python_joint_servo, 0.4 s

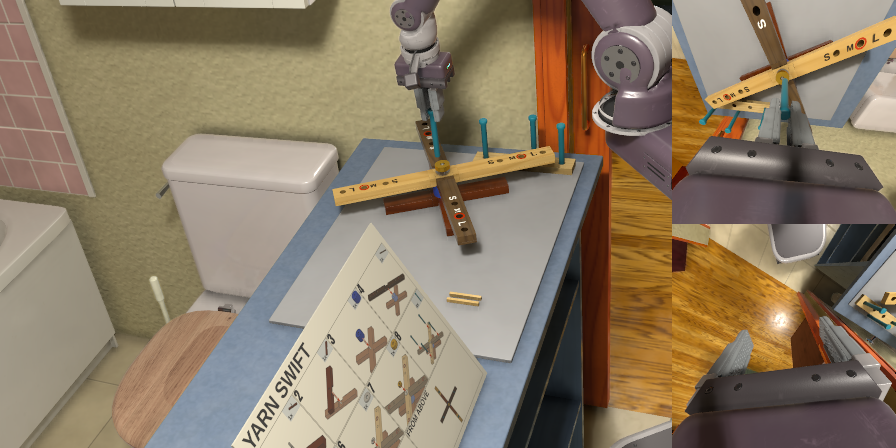R joints -9 -4 22 125 0 37 9, 318 -145 311, 0 0 -100, 0 100 0, 94. L joints 32 28 27 89 13 35 -87, 429 390 212, 9 -9 -99, 69 72 0, 15. Torso joints 866. Base. Camera -1062 898 1078, 81 -15 -57, -29 -94 -16
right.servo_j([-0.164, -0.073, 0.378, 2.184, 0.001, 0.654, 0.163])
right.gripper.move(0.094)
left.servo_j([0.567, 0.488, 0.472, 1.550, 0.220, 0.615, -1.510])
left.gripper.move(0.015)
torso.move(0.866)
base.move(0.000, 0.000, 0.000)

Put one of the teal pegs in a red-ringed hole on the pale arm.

right.servo_j([-0.165, -0.073, 0.378, 2.184, -0.001, 0.654, 0.166])
left.servo_j([0.711, 0.689, 0.362, 1.304, 0.167, 0.748, -1.344])
left.gripper.move(0.000)
